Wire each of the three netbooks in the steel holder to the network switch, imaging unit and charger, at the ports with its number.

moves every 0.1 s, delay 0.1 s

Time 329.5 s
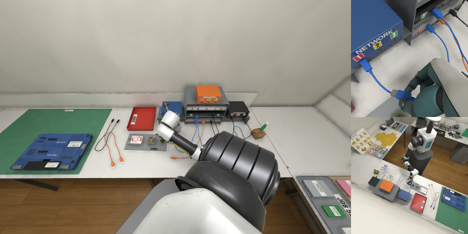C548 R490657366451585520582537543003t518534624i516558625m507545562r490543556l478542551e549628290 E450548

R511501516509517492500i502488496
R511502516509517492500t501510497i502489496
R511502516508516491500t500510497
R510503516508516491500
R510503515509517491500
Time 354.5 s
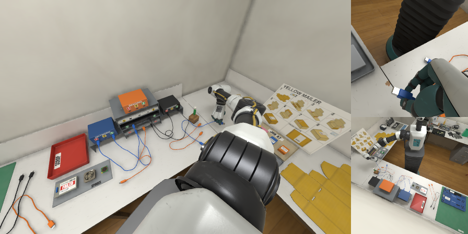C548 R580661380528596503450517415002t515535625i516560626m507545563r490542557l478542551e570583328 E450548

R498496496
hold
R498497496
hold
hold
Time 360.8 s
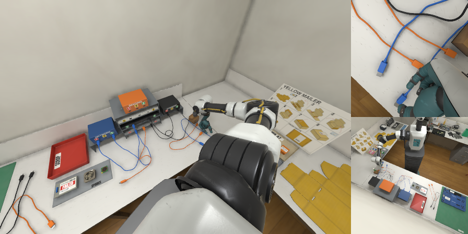C548 R556667364552561440459579545018t515523625i515569625m507544574r490540566l478539559e579580322 E450548

R488496495510514489500
R488496495510514490500
R487496495511514491500
R488496496511514492500
R488497497512514493500
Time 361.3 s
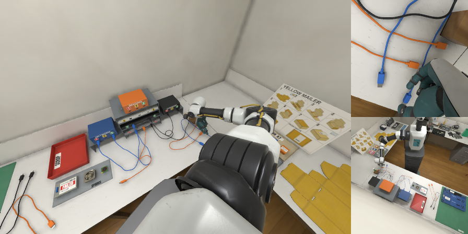C548 R550666362548562438486575565018t515523625i515569625m507544574r490540566l478539559e579584319 E450548

R488497498512514493500
R488497498513514494500
R488497499514514495500
R489497499514513496500
R488497499514514497500
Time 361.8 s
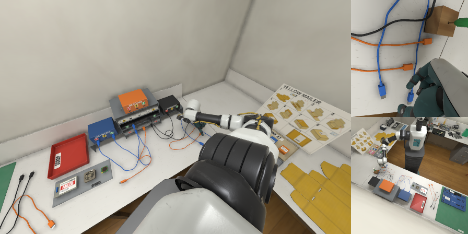C548 R544665361540571442512558580018t515523625i515569625m507544574r490540566l478539559e578592315 E450548

R489497500513514498500
R489497501513514499500
R489497501514514499500
R489497501514514500500
R489497502514514500500
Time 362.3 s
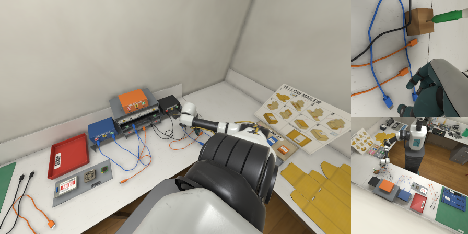C548 R538665362529583452535537586018t515523625i515569625m507544574r490540566l478539559e575600310 E450548

R490498502514514501500
R489498501514514501500
R490497501513514501500
R490497501513514502500
R491498502514514502500
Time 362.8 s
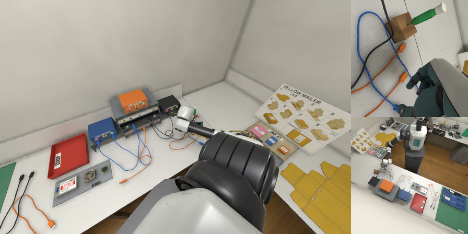C548 R532665364518593468556517581018t515523625i515570625m507544574r490540566l478539559e570609305 E450548

R490498501514514502500
R490498501513515503500
R490498500513514503500
R492498500511511502500
R495499499506506501500
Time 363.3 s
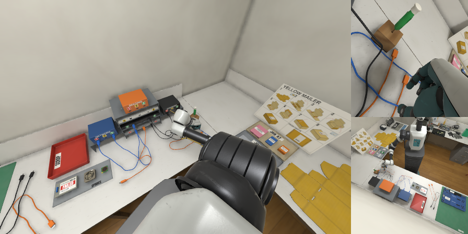C548 R528664366507599488575503567018t515523625i515570625m507544574r490540566l478539559e564617299 E450548

hold
hold
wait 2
R499499500
R500499501
hold
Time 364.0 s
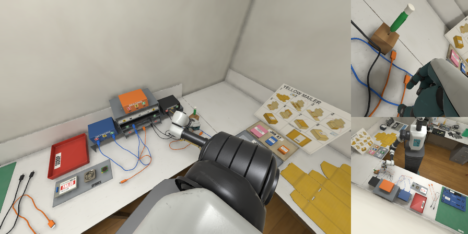C548 R527665366506600493578500563018t515523625i515570625m507544574r490540566l478539559e562619297 E450548

R499499501
hold
hold
R496498499505506501500
R492498499511511502500
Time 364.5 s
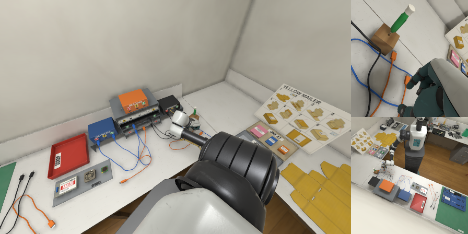C548 R527665366506600493578500562018t515523625i515570625m507544574r490540566l478539559e562619297 E450548

R490498498514514503500
R489497498514514503500
R489496498514514504500
R489496498513514504500
R490496497513514504500
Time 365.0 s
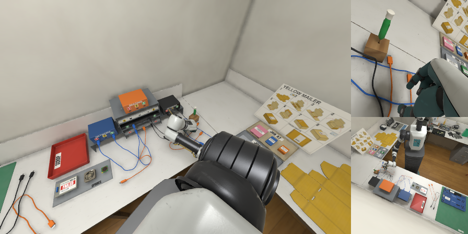C548 R522664367501599516591493540018t515523625i515570625m507544574r490540566l478539559e555625291 E450548

R489495496514514503500
R489494495515514503500
R488493495514513504500
R489492495514513504500
R490490496515513504500
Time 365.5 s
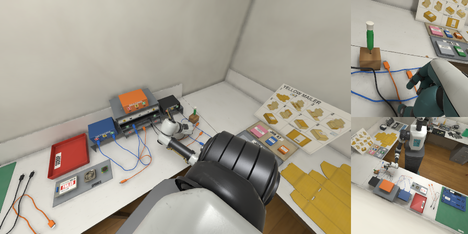C548 R517661366501592539599492515018t515523625i515570625m507544574r490540566l478539559e545630285 E450548

R491488495515512504500
R492486496515511505500
R494486496513510504500
R496489497510508503500
R497493498506504502500
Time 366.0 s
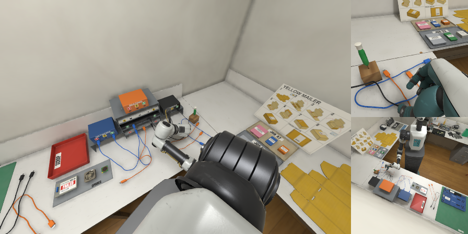C548 R514655365505580560600498494018t515523625i515570625m507544574r490540566l478539559e537633280 E450548

hold
hold
R500499500
B500500499
B501504491
B503510475
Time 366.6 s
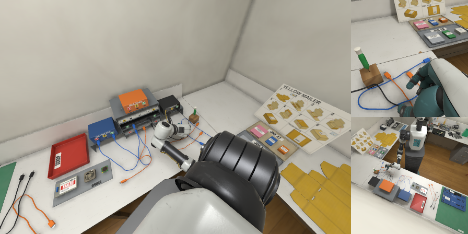C548 R513654365505578563600500491018t515523625i515570625m507544574r490540566l478539559e536633279 E450548

B505517457
B506522443
B508526433
B509527429
B508526432
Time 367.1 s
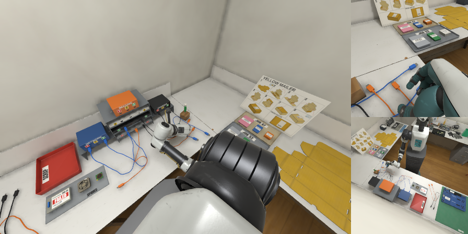C548 R513654364505578563600500491018t515523625i515570625m507544574r490540566l478539559e535633279 E450548

B507524439
B505519451
B504512467
B502505486
hold
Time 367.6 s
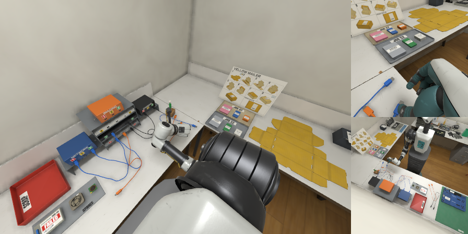C548 R514653366505577563600500492018t515523625i515570625m507544574r490540566l478539559e538633281 E450548

hold
hold
hold
hold
R497503504
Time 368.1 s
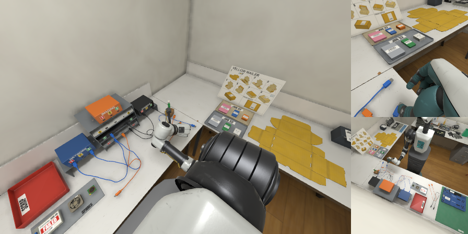C548 R513654365505578563600500492018t515523625i515570625m507544574r490540566l478539559e536633279 E450548

R495510511
R491518520
R488524526
R488527529
R489527528500499500500
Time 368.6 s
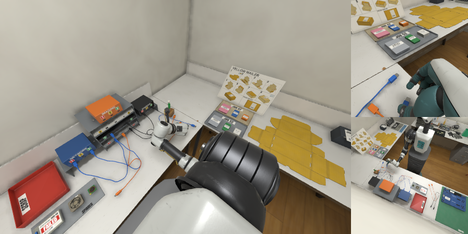C548 R510661372506578563600500491018t515523625i515570625m507544574r490540566l478539559e532633284 E450548

R491523522
R494518516
R496513509
R498509504
R499504500
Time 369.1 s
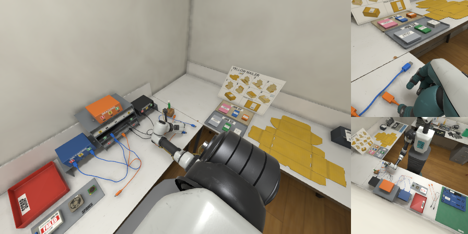C548 R507672383505578563600500492018t515523625i515570625m507544574r490540566l478539559e525631291 E450548

hold
hold
R500499499
hold
R501502504
R502506512
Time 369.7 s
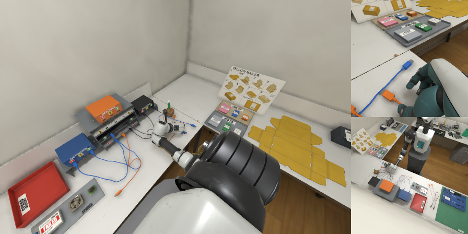C548 R507674383505578563600500492018t515523625i515570625m507544574r490540566l478539559e524631291 E450548

R504510519
R504512521
R504512519
R502512514
R502509508
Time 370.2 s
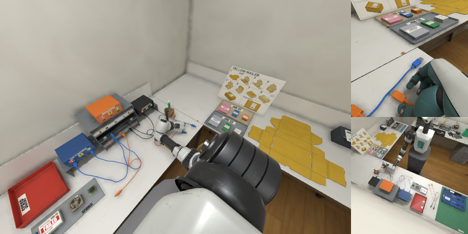C548 R508680392505578563600500492018t515523625i515570625m507544574r490540566l478539559e521629297 E450548

R501507503
R501504500
hold
Rl500501501
hold
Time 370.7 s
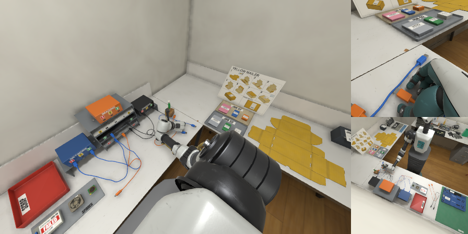C548 R509683395505578563600500492018t516524625i515570625m507544574r490540566l479539559e519628300 E450548

hold
Rt499506500i500495500
hold
Rt499506500i500495500
Rt499506500i500495500
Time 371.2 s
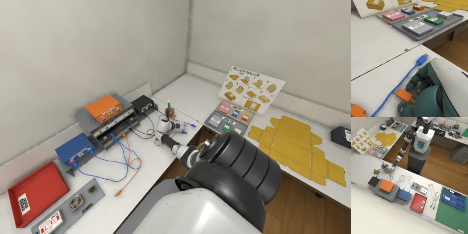C548 R509683395505578563600500492013t516527625i515567626m507544574r490540566l479539560e519628300 E450548

Rt498505500i500494500
Rt498506500i500494500
Rt498507499i500493499
Rt499505498i501495498l500500499
Rt500510496i502490496m500500499r500500498l500500498
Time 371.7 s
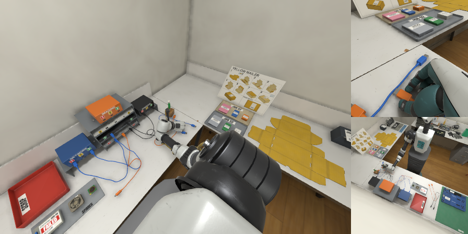C548 R509683395505577563600500492006t516532626i515562626m507544574r490540566l479539560e519628300 E450548

Rt500515495i502485495m500500497r500500497l501500497
R500499499t500516494r500500497
R500496499t500516495m500500497r500500497l501501497
R500494499t500515495i502486495m500500497r500500497
Rt501512497i502487496m500500497r500500497l500500498
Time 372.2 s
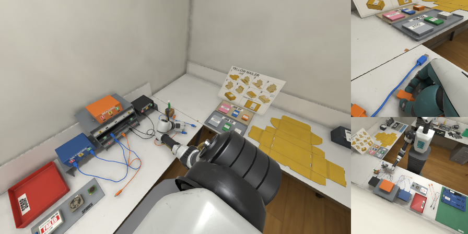C548 R509683395505578563600500492004t516534624i515560626m507544571r490540562l479540557e519628300 E450548

Rt501508498i501492497m500500497r500500497l500500498
Rt501506499i501493498m500500497l500500498
Rm500500497r500501498l500501498
hold
R500495499501500500500t502511497i502490497m500501498r499501499l500501499
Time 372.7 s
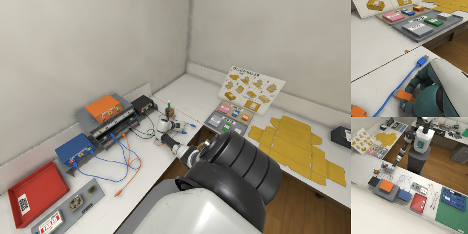C548 R509682395505578563600500492005t515533625i515561626m507544565r491541558l479541553e520628300 E450548

R502491499502500499500r499501499
R506481500503499498500t502512497i502489497m500501498l500500499
R510470501505499498500r500501499l500500499
R512462501507499498500i501488496r500501499
R513460501508500497500
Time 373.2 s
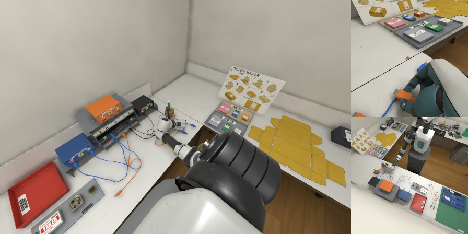C548 R511676395506575566600498493004t516534625i516561626m507545563r490542557l478541552e524628298 E450548

R512460501508500497500r500501499
R510459501508499497500
R509460500507499498500t502513496i502488496
R508459500508499498500t502515495i502485495
R507458499508499497500t502513496i502488496
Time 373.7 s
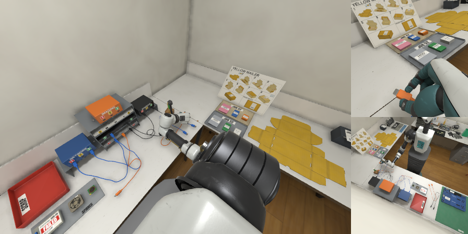C548 R517655396508565575600495494005t516533625i515561626m507545563r490543556l478542551e535628298 E450548

R506458498508499497500t502511496i502489496
R504458498507500498500
R502459498507499498500
R501459497507499497500
R500459496508499497500
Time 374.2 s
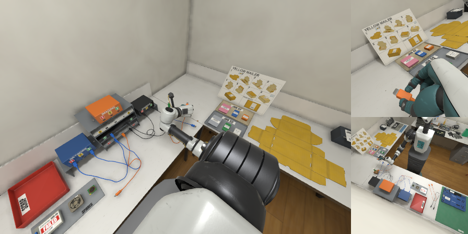C548 R520632396509554584600492495005t516533624i516561625m507545563r490543556l478541551e543625301 E450548

R499458496508499498500
R497458496508499498500
R497463496506499498500
R497469496505499498500
R497476497504499499500
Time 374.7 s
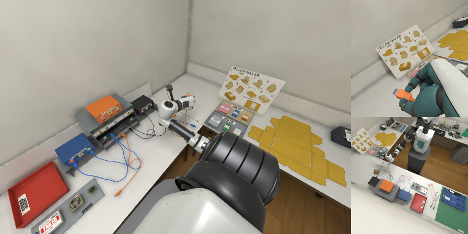C548 R520614395509543590599489496005t516533624i516561625m507545563r490543556l478541551e545623304 E450548

R497483497504500499500
R498488498
hold
hold
R499499499
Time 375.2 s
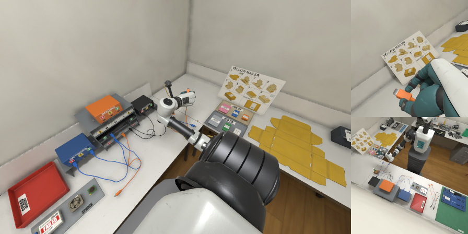C548 R519606394509539592599487495005t516533624i516561625m507545563r490543556l478541551e545622305 E450548

hold
R499498499
R499493499501499500500
R498485498503499499500
R498474497505499498500
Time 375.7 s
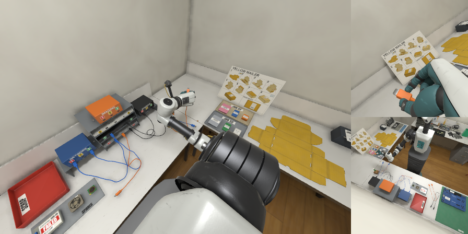C548 R519606394509539592599487496005t516533624i516561625m507545563r490543556l478541551e545622305 E450548

R497466496507499498500
R497461496507499498500
R496460495507499498500
R496461494507499497500
R495462493507499497500
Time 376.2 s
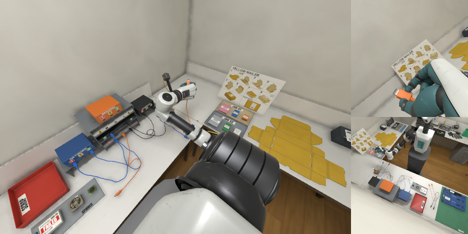C548 R518589392508528596599485496005t516533624i516561625m507545563r490543556l478541551e545619310 E450548

R495462492507499498500
R495461490507499499500
R495462488506499499500
R495462486505499499500
R494463485505499500500
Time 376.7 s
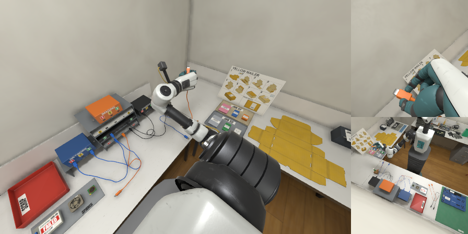C548 R516570388507517598598482496005t516533624i516561625m507545563r490543556l478541551e541617315 E450548

R494463484504500501500
R494464483504500501500
R494464482504499500500
R493465481504499500500
R493466482503499501500
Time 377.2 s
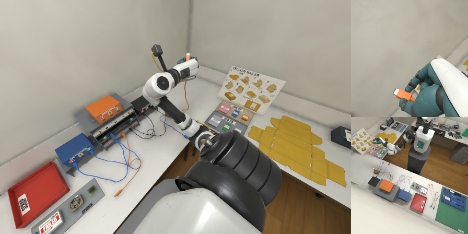C548 R514552381506510599598483496005t516533624i516561625m507545563r490543556l478541551e529616319 E450548

R493471484503500501500
R494476486503500501500t502511497
R496483490
R498488493501499500500
R499493496
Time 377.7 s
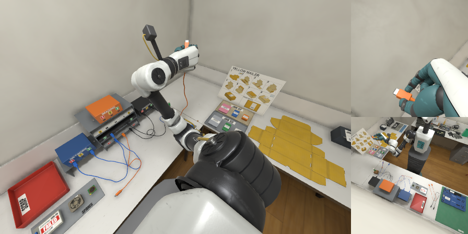C548 R511539374505506600599485496005t517533624i516561625m507545563r490543556l478541551e512613321 E450548

hold
hold
hold
hold
R499498498
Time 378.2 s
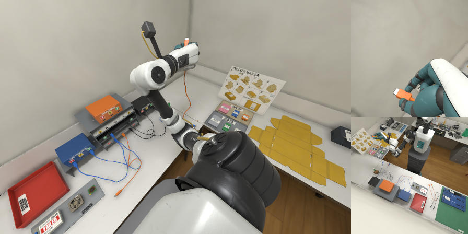C548 R511537373505506600599484496005t517533624i516561625m507545563r490543556l478541551e510613321 E450548

R499498497
hold
hold
hold
hold
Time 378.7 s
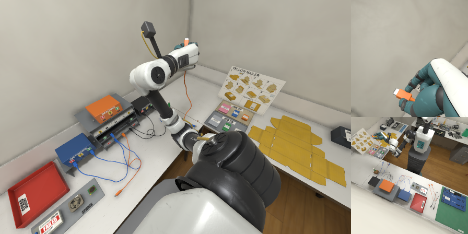C548 R511537373505506600599484496005t517533624i516561625m507545563r490543556l478541551e510613321 E450548

hold
hold
hold
hold
hold
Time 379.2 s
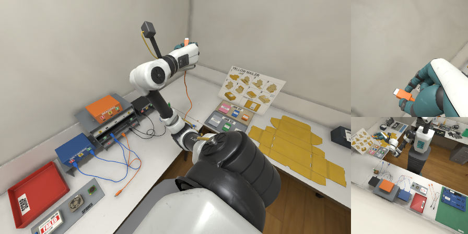C548 R511537373505506600599484496005t517533624i516561625m507545563r490543556l478541551e510613321 E450548

hold
hold
B500501500
B500508500
B500521500
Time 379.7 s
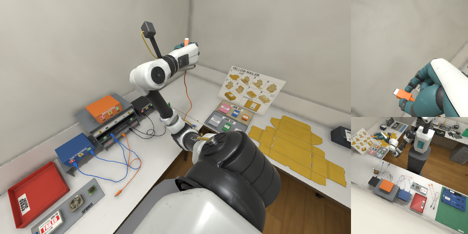C549 R510537373505506600599484496005t517533624i516561625m507545563r490543556l478541551e509613320 E450548

B499534501
R494495492501500500500 B499545501
B499554502
R498498496 B499561502
B499563502
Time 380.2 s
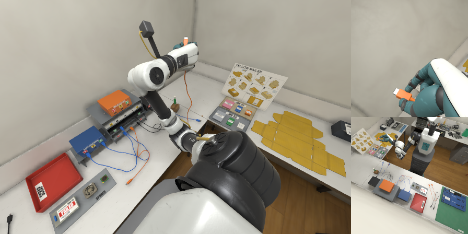C548 R510537372504505600599485496005t517533624i516561625m507545563r490543556l478541551e509613322 E450548

B499561501
B500556501
B499549501
B499539501
B499527501
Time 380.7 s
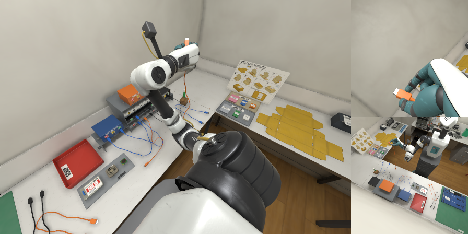C548 R511537374505505600599484496005t517533624i516561625m507545563r490543556l478541551e513613324 E450548

B500514500
hold
hold
hold
hold
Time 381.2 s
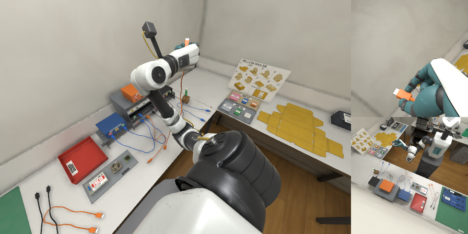C548 R511537373505506600599485496005t517533624i516560625m507545563r490543556l478541551e511613321 E450548

hold
hold
hold
hold
hold
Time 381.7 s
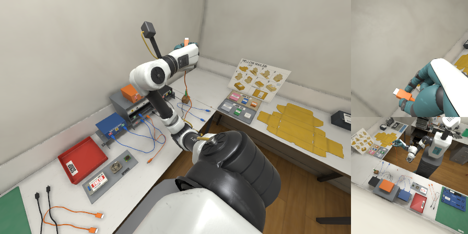C548 R511537373505506600599485496005t517533624i516560625m507545563r490543556l478541551e510613321 E450548

hold
hold
hold
hold
hold
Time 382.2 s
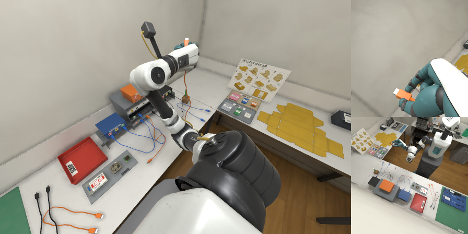C548 R511537373505506600599485496005t517533624i516560625m507545563r490543556l478541551e510613320 E450548

hold
hold
hold
hold
hold
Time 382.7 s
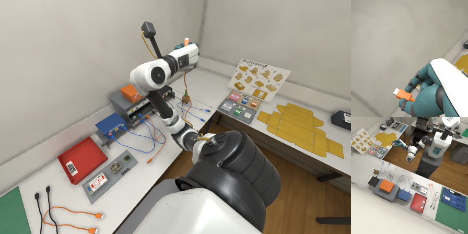C548 R511537373505506600599485496005t517533624i516560625m507545563r490543556l478541551e510613321 E450548

R500506496499499500500
R500516495497498499500
R502528497494496498500
R503537502492495498500
R502541509491495498500
